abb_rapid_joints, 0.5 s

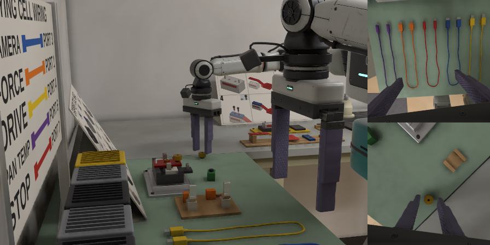R joints 77 76 -81 87 87 -86 -29, 439 -502 34, 0 0 -100, 64 -77 0, 42. L joints 103 58 -84 120 -75 101 -107, 373 240 181, 0 0 -100, 17 -99 0, 128. Torso joints 328. Base. Camera 596 852 420, -7 -97 -21, -100 8 -2
T_ROB_R: MoveAbsJ [76.8,76.0,-81.1,86.8,87.0,-86.2,-29.1], vmax, fine, tool0;
T_ROB_R: g_MoveTo 42.0;
T_ROB_L: MoveAbsJ [103.2,58.3,-84.0,120.0,-75.2,101.1,-106.7], vmax, fine, tool0;
T_ROB_L: g_MoveTo 128.0;
Set_torso [328.4];
Set_base [0.0,0.0,0.0];

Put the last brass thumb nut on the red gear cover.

T_ROB_R: MoveAbsJ [75.5,75.7,-81.5,86.5,86.8,-84.5,-28.8], vmax, fine, tool0;
